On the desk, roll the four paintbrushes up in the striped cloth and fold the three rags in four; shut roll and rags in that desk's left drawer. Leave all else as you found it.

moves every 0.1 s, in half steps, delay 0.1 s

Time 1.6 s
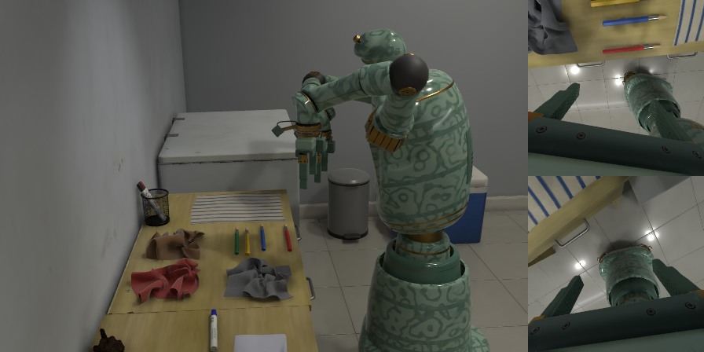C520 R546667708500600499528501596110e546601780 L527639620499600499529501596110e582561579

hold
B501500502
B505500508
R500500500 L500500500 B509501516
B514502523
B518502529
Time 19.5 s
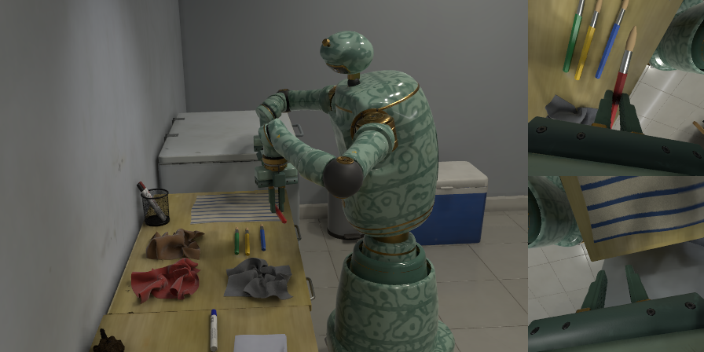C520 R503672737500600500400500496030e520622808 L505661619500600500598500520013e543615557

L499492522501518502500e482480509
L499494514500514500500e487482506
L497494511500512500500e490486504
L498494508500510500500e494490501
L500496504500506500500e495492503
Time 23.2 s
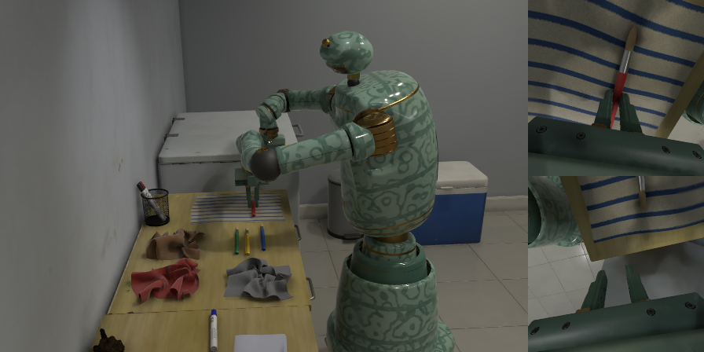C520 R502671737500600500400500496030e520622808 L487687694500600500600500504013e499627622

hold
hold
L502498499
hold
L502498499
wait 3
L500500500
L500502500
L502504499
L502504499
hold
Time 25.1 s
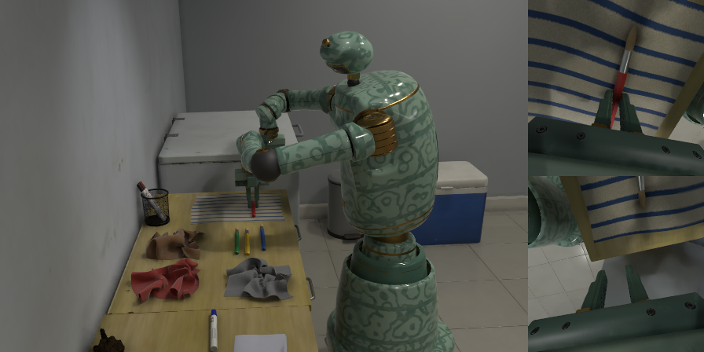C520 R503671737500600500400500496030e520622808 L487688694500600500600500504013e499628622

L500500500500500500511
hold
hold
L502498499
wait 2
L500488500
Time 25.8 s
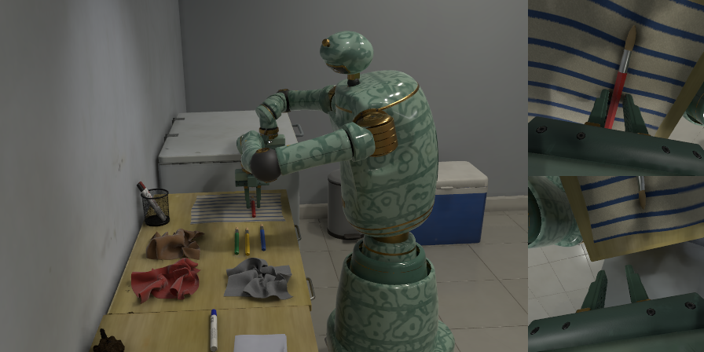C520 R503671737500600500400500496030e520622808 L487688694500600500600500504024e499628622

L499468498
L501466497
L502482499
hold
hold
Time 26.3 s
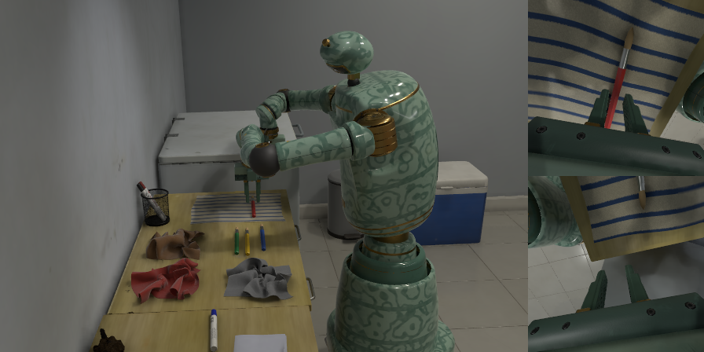C520 R502671737500600500400500496030e520622808 L486683693500600500600500504024e499624622

hold
L505486471500500500504
L509476438500500500505
L510478421
L511486415
L512492413
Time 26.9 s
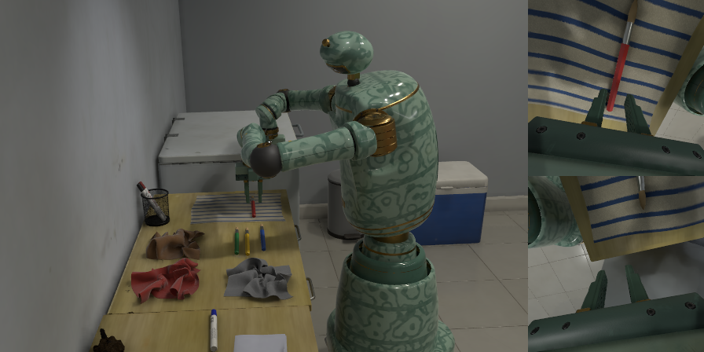C520 R503671737500600500400500496030e520622808 L488679683499600501600501504029e500621611

L513496410
L514498409
L514500409499500498503e544506419
L513500407
L512500408
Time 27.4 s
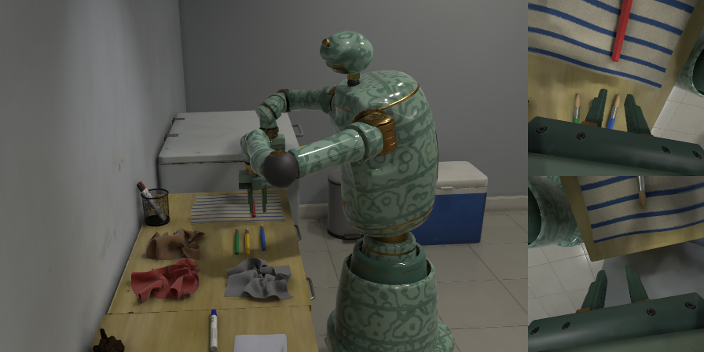C520 R503671737500600500400500496030e520622808 L491678659500600501600500504032e509620588

L510500417
L510504425
L508508441
L504512457
L503516470498500501500
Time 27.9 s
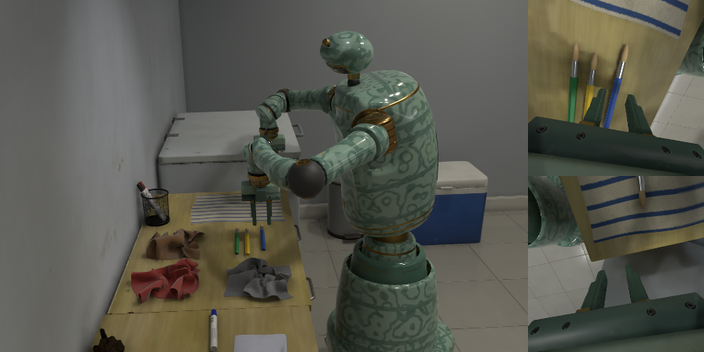C520 R503671737500600500400500496030e520622808 L494679637500600500600500503032e524621571

L502516477
L502510487
hold
hold
hold
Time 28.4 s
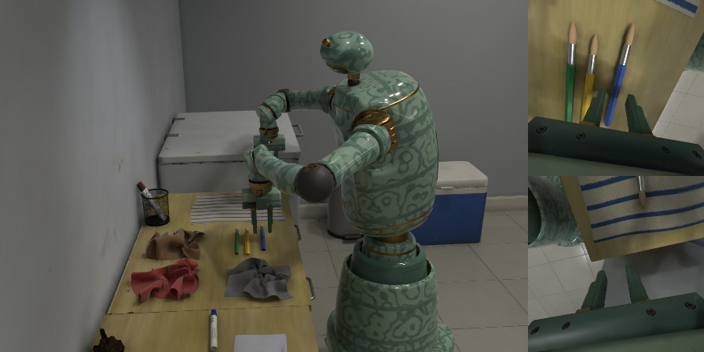C520 R503671737500600500400500496030e520622808 L494683632500600500600500503032e528622568

L500512500
L498526501
L498522501
L500512500
L502506499
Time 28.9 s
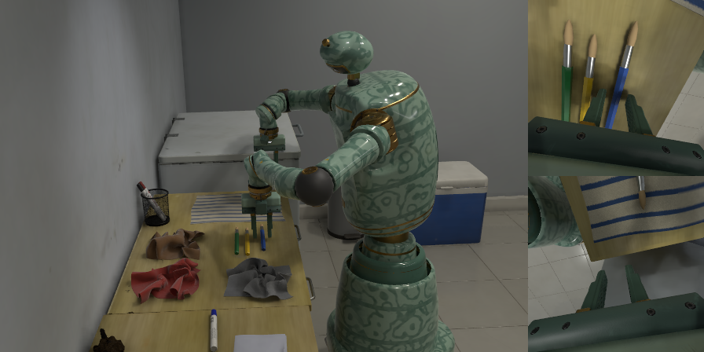C520 R502672737500600500400500496030e520622808 L494687632500600500600500503032e527624568

L502506499
hold
hold
L501500502501500502496
hold
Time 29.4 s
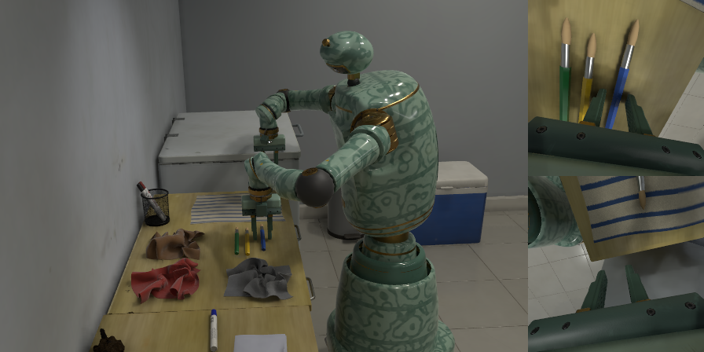C520 R503671737500600500400500496030e520622808 L494688632500600500600500503032e528625568

L500498500500500500496
hold
L500500500500500500496
hold
L503498501500500500496
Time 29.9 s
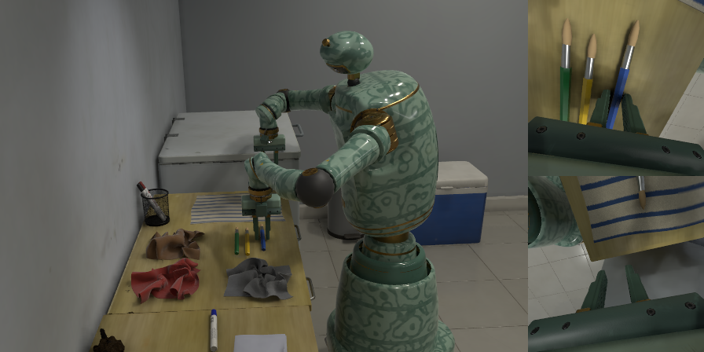C520 R503671737500600500400500496030e520622808 L494688632500600500600500503021e528625568

L503498501
L502500499500500500496
hold
L500500500500500500497
hold
L500500500500500500497
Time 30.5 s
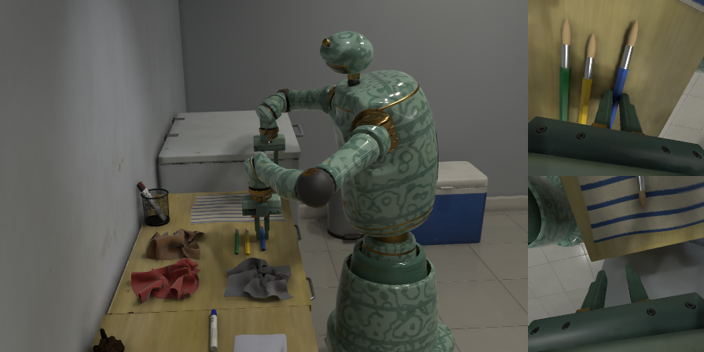C520 R503671737500600500400500496030e520622808 L494688632500600500600500503013e528625568

L500500500500500500497
L500500500500500500497
L502500499500500500497
L502500499500500500497
L500500500500500500497
L501500502500500500497
L501496502500500500497
L501482502500500500497
L500466504500500500497
L498462513500500500497
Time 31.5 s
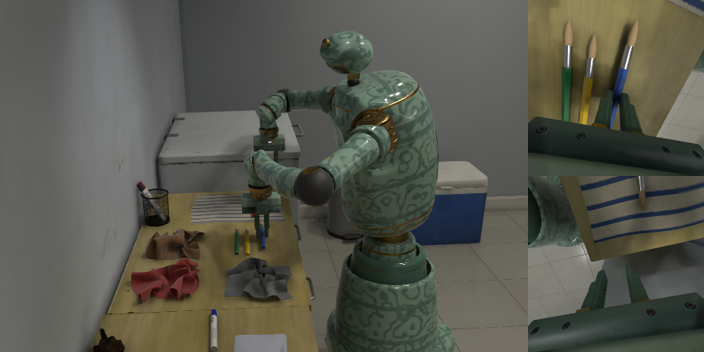C520 R502671737500600500400500496030e520622808 L494686632500600500600500503013e527625568

L498466523500500500497
L494476539500500500497
L489484554500500500497
L484492566500500500497
L484496573500500500497
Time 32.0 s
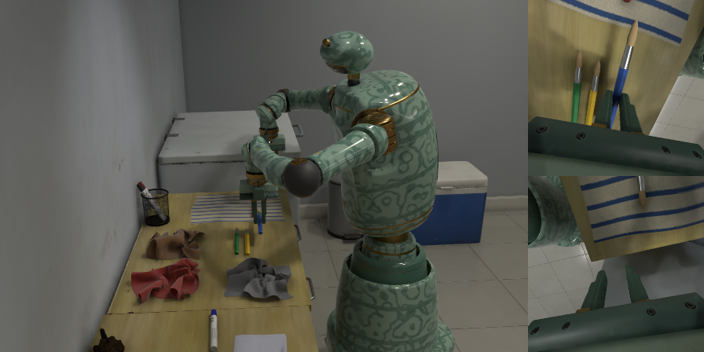C520 R503671737500600500400500496030e520622808 L492679643500600500600500503013e520621574

L483496576500500500497
L482496577500500500497
L482498577501500502497
L483498576501500502497
L483496576500500500497
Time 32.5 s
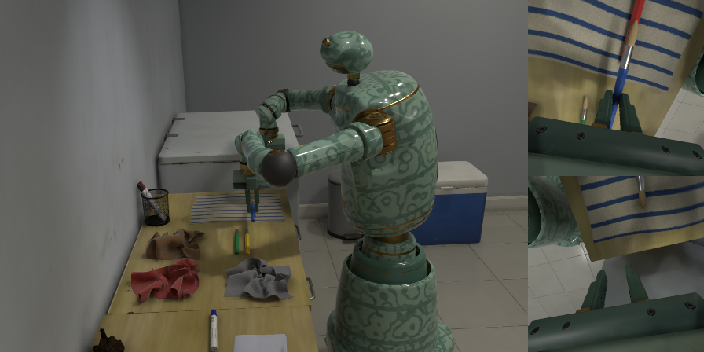C520 R502671737500600500400500496030e520622808 L486678664500600500600500504013e507620592

L483496576500500500506
L483498576e479508572
L483498576
L484500569
L486506561
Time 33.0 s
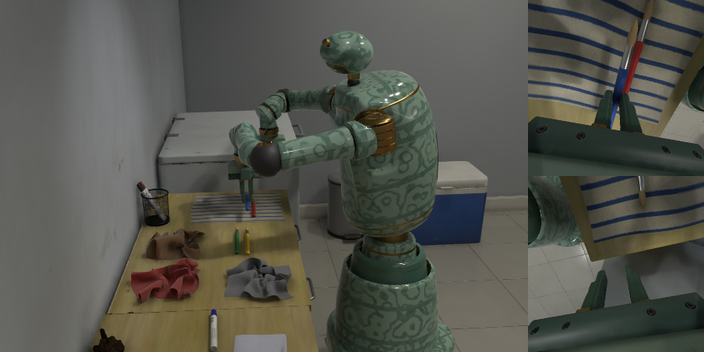C520 R502671737500600500400500496030e520622808 L482678684501600499600499503013e500620613

L491516546
L495524529
L499528517
L499526510
L500522504
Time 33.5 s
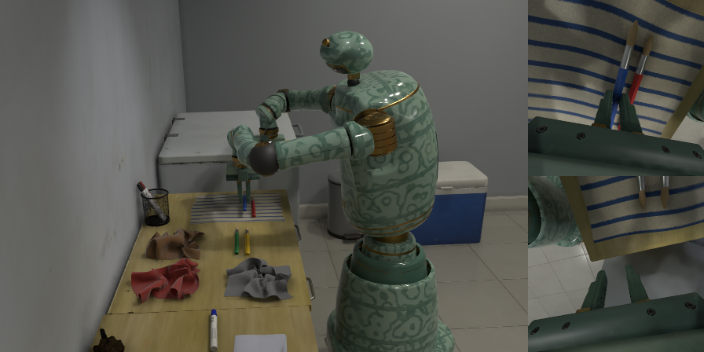C520 R502671737500600500400500496030e520622808 L479684694500600499600500504013e499624624

L501518502
L500512500
L500508500
hold
hold
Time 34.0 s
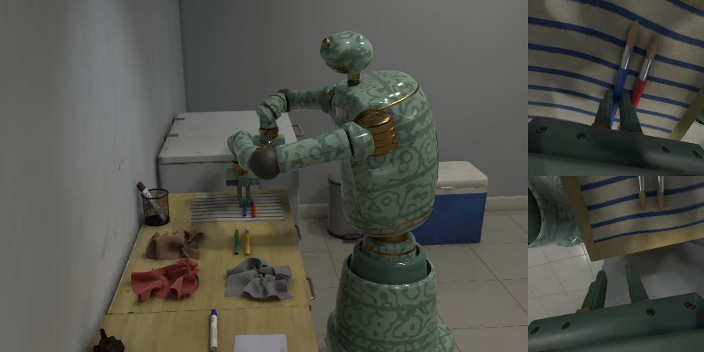C520 R502671737500600500400500496030e520622808 L479688694500600500600500503013e499627625

L502500499
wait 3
L500500500500500500510
L500500500500500500505
hold
L503498501
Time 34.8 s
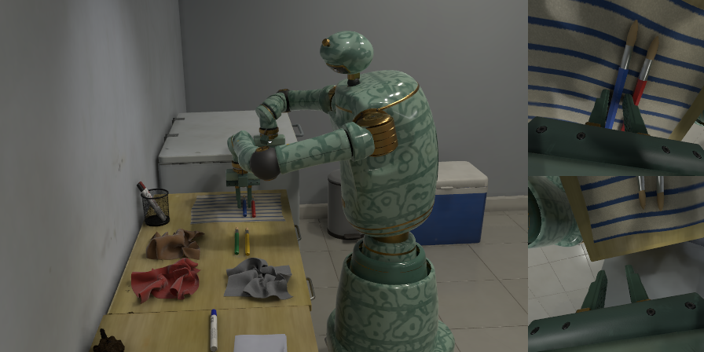C520 R502672737500600500400500496030e520622808 L479688694500600500600500504023e499627625

hold
hold
hold
hold
hold
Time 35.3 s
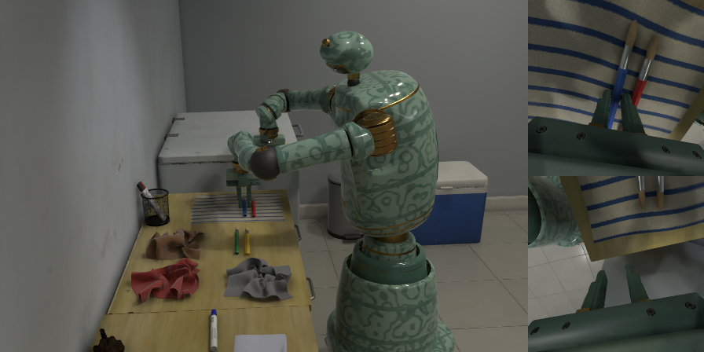C520 R502671737500600500400500496030e520622808 L479688694500600500600500503018e499627625

hold
L500488500
L500466500
L502464499
L502480499
hold
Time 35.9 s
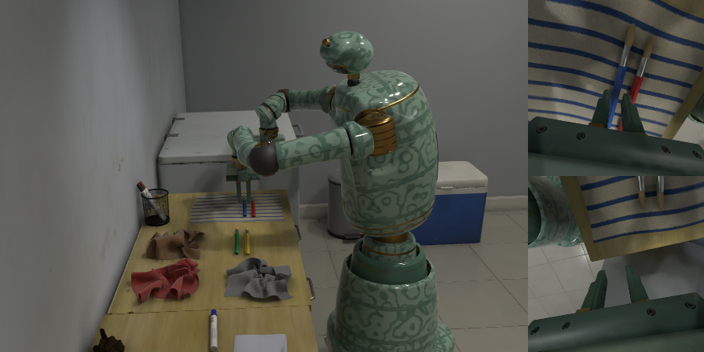C520 R503671737500600500400500496030e520622808 L479683694500600500600500503018e499624624

hold
hold
L503484467500500500505
L504470434
L505472412
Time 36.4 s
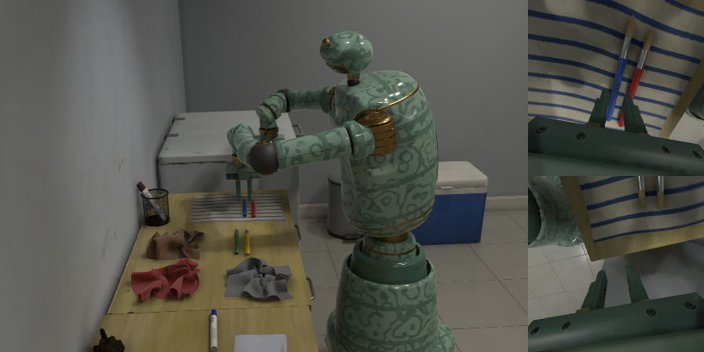C520 R502672737500600500400500496030e520622808 L480680690500600500600500504023e499622622

L505484405
L506494400
L506500395e534508404
L507502393
L507502393
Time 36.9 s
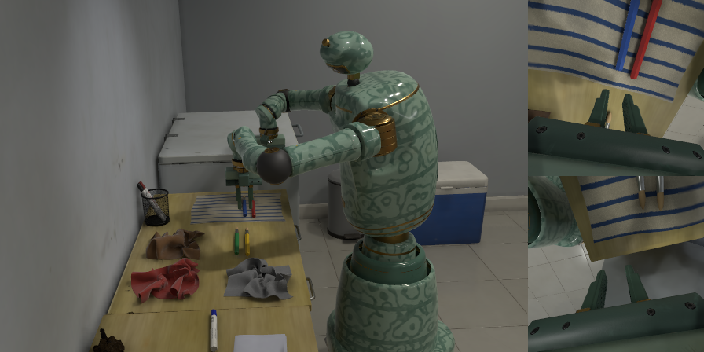C520 R503672737500600500400500496030e520622808 L481677664500600500600500504023e504620597

L507502393500500500500
L509502396
L507504404
L505506417
L504510434
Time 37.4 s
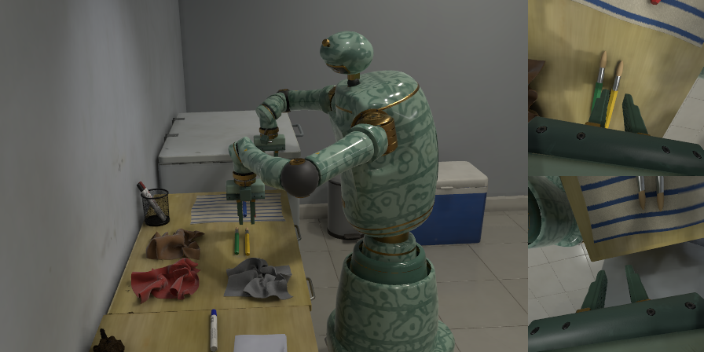C520 R503671737500600500400500496030e520622808 L483678636500600501600500504023e519621575

L502512454
L502516468
L502516480
L501510490
hold
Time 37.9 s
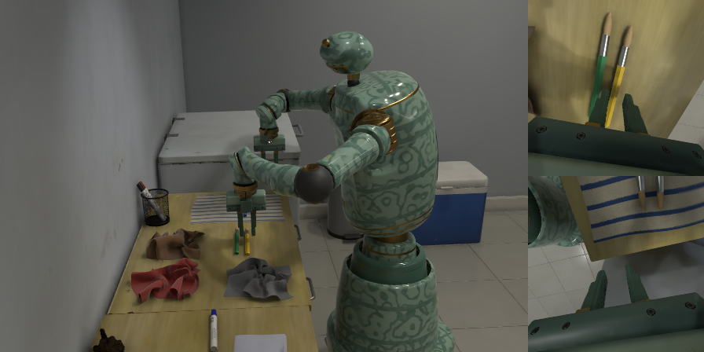C520 R503671737500600500400500496030e520622808 L483682626500600500600500503023e527623568

hold
hold
L500514500
L500526500
L500524500
L501512502
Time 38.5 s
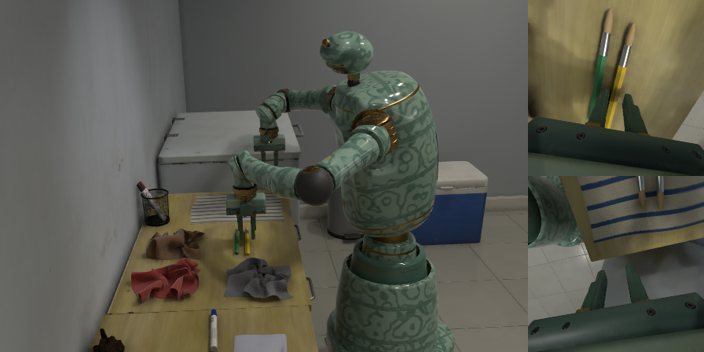C520 R503671737500600500400500496030e519622808 L483685626500600500600500503023e527624568

L501506502
L502506499
L502504499
hold
hold
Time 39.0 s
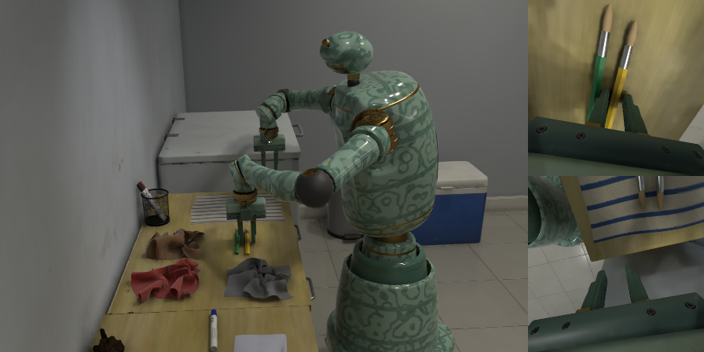C520 R502671737500600500400500496030e519622808 L483688626500600500600500504023e527626568

L500498500500500500496
hold
L500498500500500500496
L501500502500500500496
L501500502500500500496
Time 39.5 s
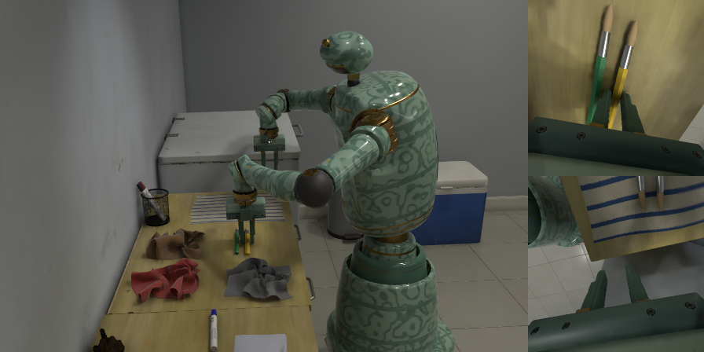C520 R503671737500600500400500496030e519622808 L483688626500600500600500504015e527626569

L502500499500500500496
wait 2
L500498500500500500497
L500498500500500500497
L501498502500500500497
L503500501500500500497
L502500499500500500497
L500500500500500500497
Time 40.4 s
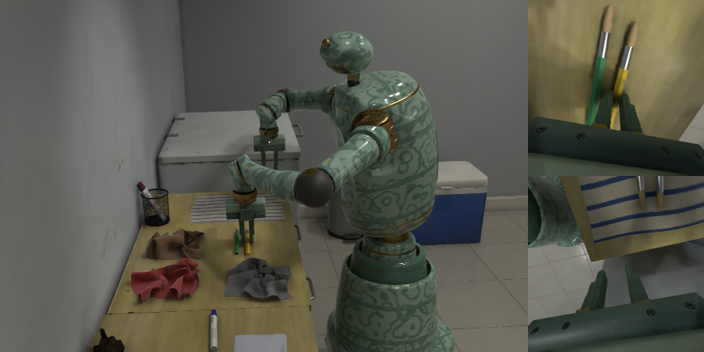C520 R503671737500600500400500496030e519622808 L483688626500600500600500504013e527626569

L500498500501500502506
hold
hold
L501482502
L501464506
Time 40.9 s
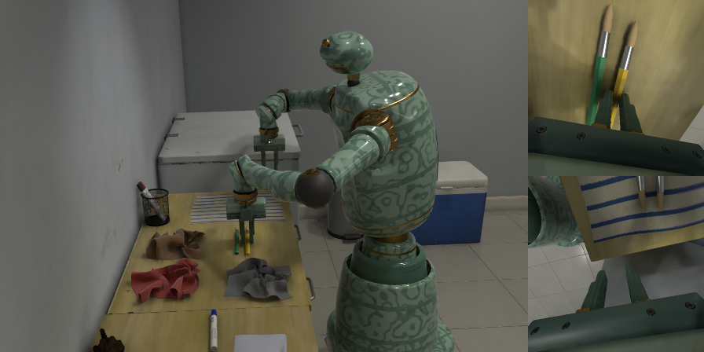C520 R503671737500600500400500496030e519622808 L483688626500600500600500504013e528626568

L502460515
L501468525499500498500
L500476542
L501484558
L503490573
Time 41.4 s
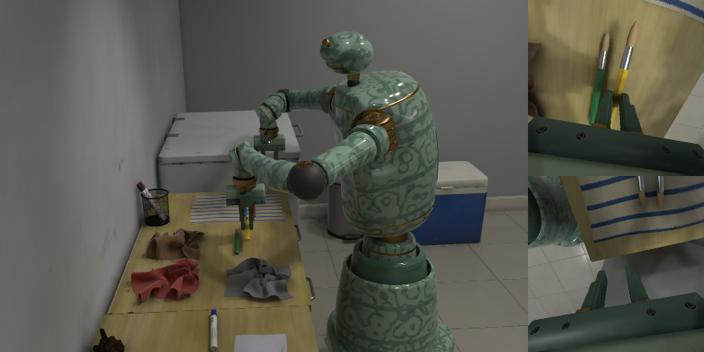C520 R503671737500600500400500496030e519622808 L483679633500600500600500504013e523622571

L503496581
L500498584
L500498584
L502498583
L503496585
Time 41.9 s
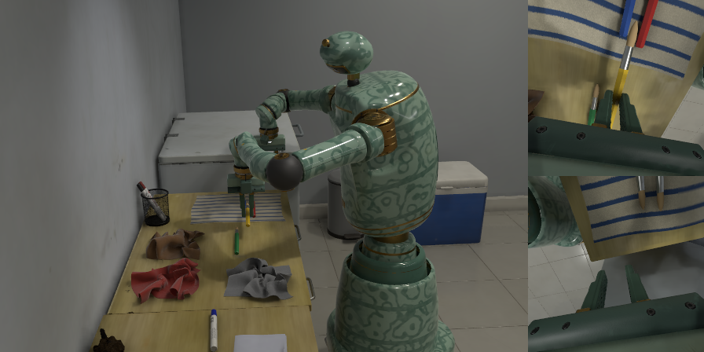C520 R502671737500600500400500496030e519622808 L483678656500600500600500504013e510621586

L500496584
L500498584
L501498586e475504577
L502496583e479504576
L502500576e484504573
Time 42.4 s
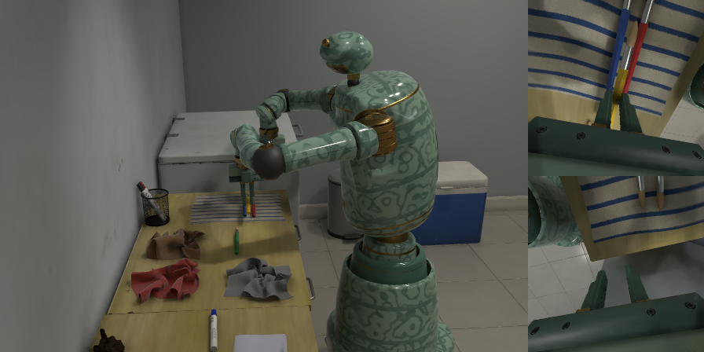C520 R502671737500600500400500496030e519622808 L483678679500600500600500503013e501620606

L500504566e489504563
L500510549e494508548
L501514532e499512533
L503518520e501516521
L502518511
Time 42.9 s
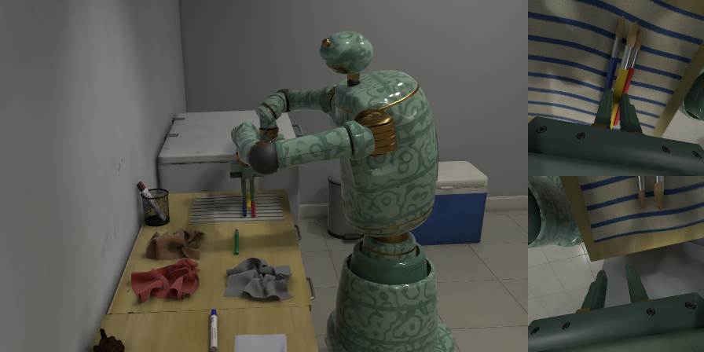C520 R502671737500600500400500496030e520622808 L483681693500600500600500504013e498622622

L500518504
L499514503
L501510502
L502506499
L502504499
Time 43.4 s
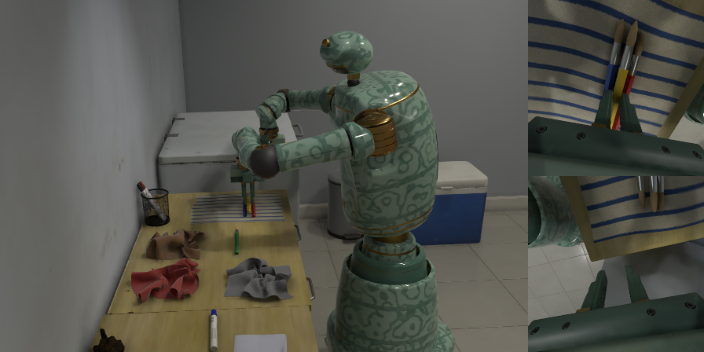C520 R503671737500600500400500496030e520622808 L483685695500600500600500503013e499625623

hold
hold
L500498500
L500498500498500501510
L500498500498500501507
L502498499500500500500
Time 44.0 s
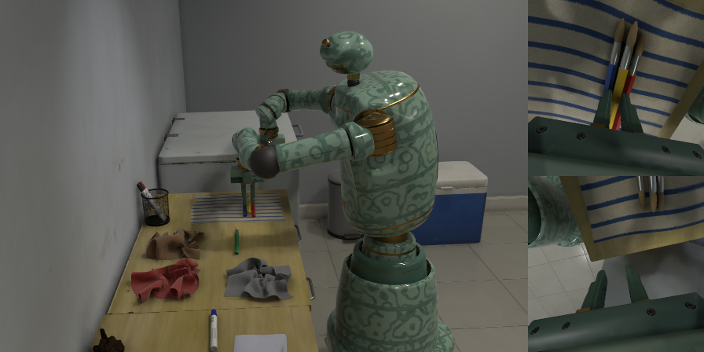C520 R502671737500600500400500496030e520622808 L483685694500600500600500503022e499626624

hold
hold
L500500500
L500496500
L500478500
L502462499
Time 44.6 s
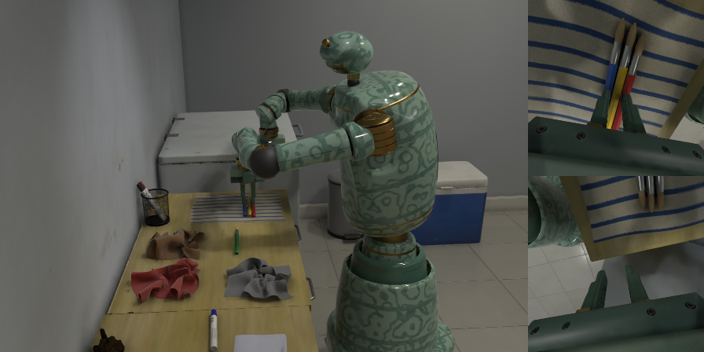C520 R502672737500600500400500496030e520622808 L483684694500600500600500503020e499626623

L503470501
hold
hold
hold
L501490467500500500512
L498484433
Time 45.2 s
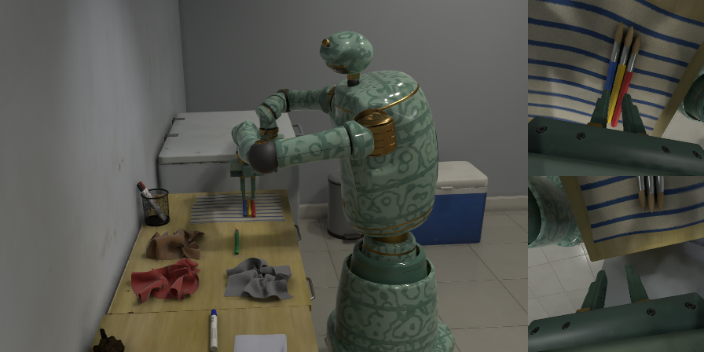C520 R502672737500600500400500496030e520622808 L483680694500600500600500503020e498622623

L494486414
L491492409
L488496404
L486500401
L486502398e537510419
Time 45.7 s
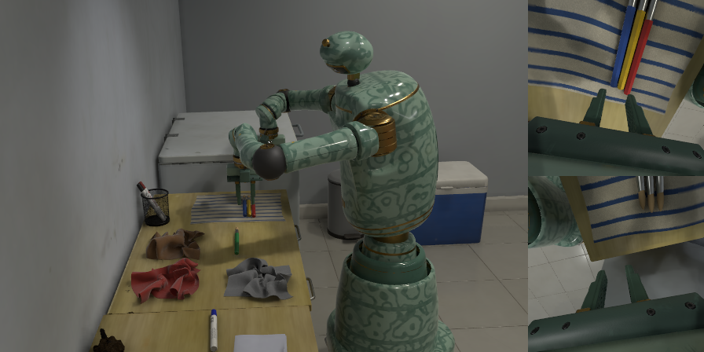C520 R502672737500600500400500496030e520622808 L481677672499600500600501504032e502620602

L486502401
L486502401
L486502401
L487504407500500500500
L489506417
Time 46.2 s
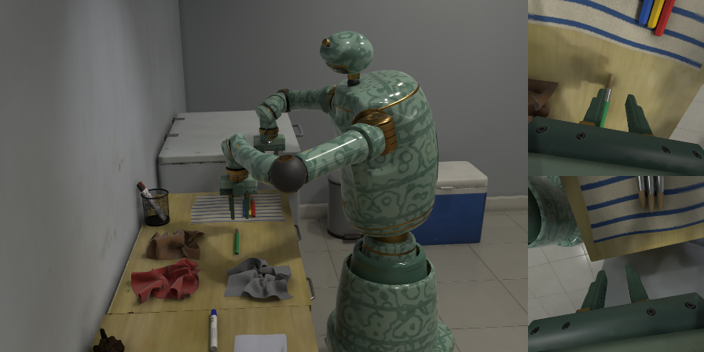C520 R503671737500600500400500496030e520622808 L477678645500600500600500503032e514622582

L491508440
L494514457
L498516471
L500516481
L501510490
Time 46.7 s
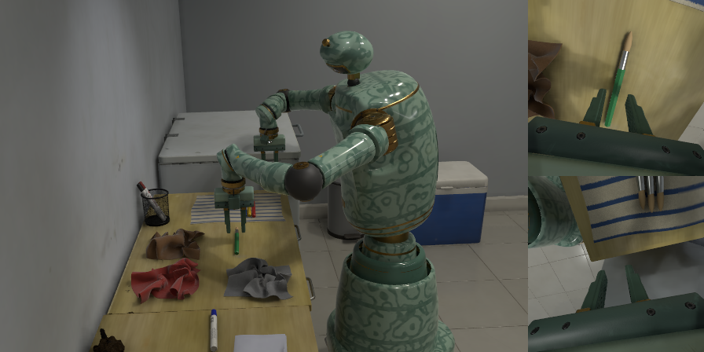C520 R502671737500600500400500496030e520622808 L475681629500600500600500503032e522623573

hold
hold
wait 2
L501512502
L501526502
L502524499
